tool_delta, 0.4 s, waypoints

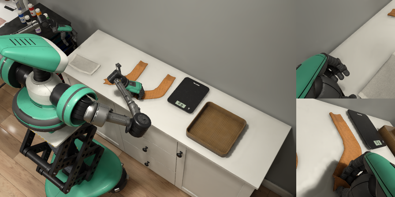R -137 1513 1105, 1 100 1, 100 -1 5, 12, tips 15 33 125, 20 60 125, 4 58 125, -12 57 122, -28 60 109. L -545 1391 1434, 10 98 -15, -79 -2 -62, 40, tips 15 -19 124, 21 -74 125, 4 -74 125, -13 -75 122, -28 -77 109. Base. Camera 2328, -4 82 58, 100 5 0

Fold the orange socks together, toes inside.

R499501505501499500489t499508499i501493500m500494500r500491500l500490500 L500499500500500500501t500500500i500499501m500500500r500500500l500500500 B500500500
